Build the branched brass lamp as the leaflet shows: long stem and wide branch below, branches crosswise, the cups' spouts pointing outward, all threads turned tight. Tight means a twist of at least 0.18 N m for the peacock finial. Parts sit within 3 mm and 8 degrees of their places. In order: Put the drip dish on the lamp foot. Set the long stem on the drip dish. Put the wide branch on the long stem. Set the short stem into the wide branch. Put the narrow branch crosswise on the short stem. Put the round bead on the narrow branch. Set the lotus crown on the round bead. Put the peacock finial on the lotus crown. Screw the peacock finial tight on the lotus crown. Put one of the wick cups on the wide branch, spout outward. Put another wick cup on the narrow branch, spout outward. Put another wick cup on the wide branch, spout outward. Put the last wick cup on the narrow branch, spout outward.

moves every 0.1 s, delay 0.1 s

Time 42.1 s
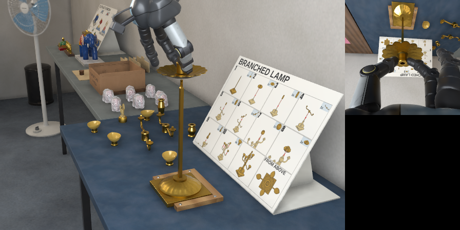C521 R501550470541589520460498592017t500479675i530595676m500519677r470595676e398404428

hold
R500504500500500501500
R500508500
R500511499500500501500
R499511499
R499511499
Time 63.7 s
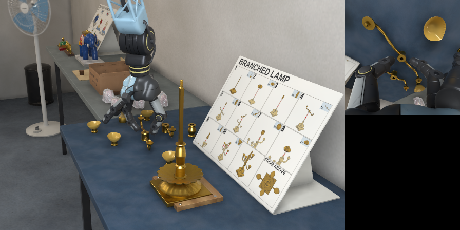C521 R475620549505599511411500546036t500469676i530625657m500528678r470625657e442456482

R500511500t500502499m500497499
R500505500t500505498i500497503m500493497r500498502
Rt500508497i500495505m500487495r500494505
Rt500512496i500493506m500483494r500491508
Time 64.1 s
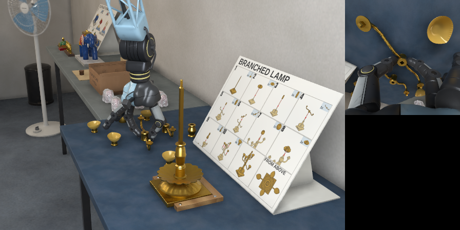C521 R475624550505599511411500546022t500475675i530623658m500521677r470624658e443459484

Ri500492506r500492507
Rt500512496i500492506m500484494r500492506
Ri500492506r500492506
Ri500492505
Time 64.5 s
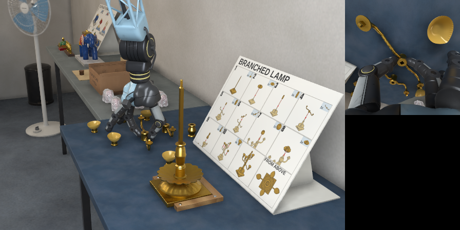C521 R475624550505599511411500546020t500476675i530614665m500520677r470612668e443459484

Ri500492505r500498501
Ri500492505
Ri500492505
R499499499i500492504r500497502
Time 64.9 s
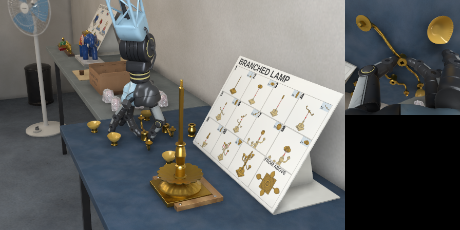C521 R475624550505599511411500546020t500476675i530604672m500520677r470607670e444459484

R500492499r500495503
R501482498i500496502
R504469494500499500500i500497501m500483494r500498501
R508459487500498500500i500497501r500498501
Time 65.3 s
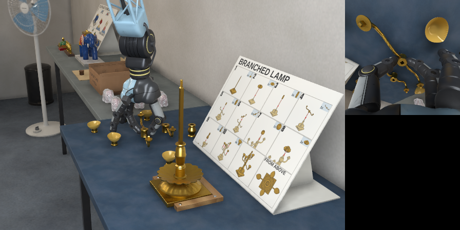C521 R475620549505599511411500546020t500477675i530597675m500520677r470603673e443457483

R513454478500497500500
R517453472500497500500
R519455467500496500500
R520457465499496501500r500498501
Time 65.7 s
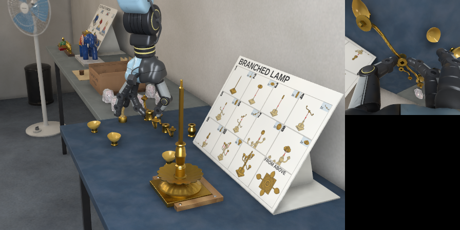C521 R481602540506599511409500542020t500477675i530594676m500520677r470602674e442445470

R521458464499496501500
R521459464500496501500
R521460463500496500500
R521460461500495500500
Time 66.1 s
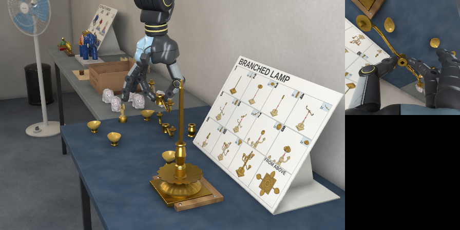C521 R489585525505599511407500536020t500477675i530594676m500520677r470600674e442434452

R520461461499495501500
R519461460499496501500
R519462459500496501500
R517463458500496501500
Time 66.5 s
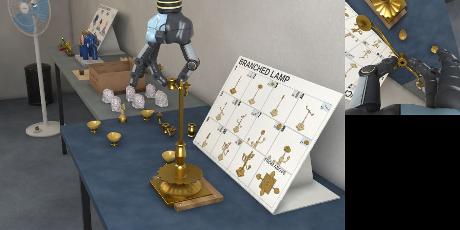C521 R497569509504599511405500530020t500477675i530594676m500520677r470600674e438426435

R515465455500497501500
R512467454500497500500e480483471
R507470452500497500500
R503474451500498501500
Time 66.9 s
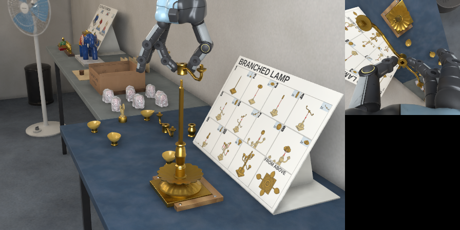C521 R503554490503599512403500525020t500477675i530594676m500520677r470600674e432419421

R499482454
R497490461500500501500
R496501474
R497509485
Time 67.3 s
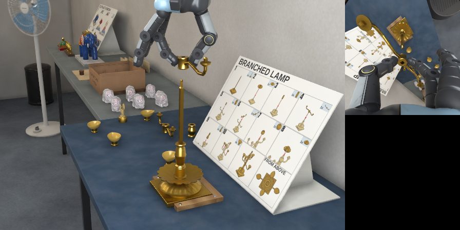C521 R502548473502599512403499524020t500477675i530594676m500520677r470600674e423413411

R499508493
R500503498
hold
hold
